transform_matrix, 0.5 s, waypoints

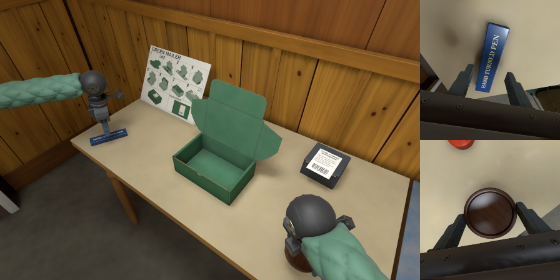R 691 -376 66, 18 -11 -98, -52 -85 0, 89. L 702 460 55, -9 5 -100, -48 -88 0, 56. Base. Camera 361 -347 697, 57 45 -69, 60 -80 -2
right matrix: 0.834 -0.522 0.179 0.691 -0.510 -0.853 -0.110 -0.376 0.210 0.001 -0.978 0.066; gripper: 0.089
left matrix: 0.874 -0.478 -0.086 0.702 -0.476 -0.878 0.045 0.460 -0.097 0.001 -0.995 0.055; gripper: 0.056
base: 0.000 0.000 0.000

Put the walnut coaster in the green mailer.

right matrix: 0.848 -0.493 0.195 0.748 -0.483 -0.870 -0.098 -0.218 0.218 -0.011 -0.976 0.132; gripper: 0.084
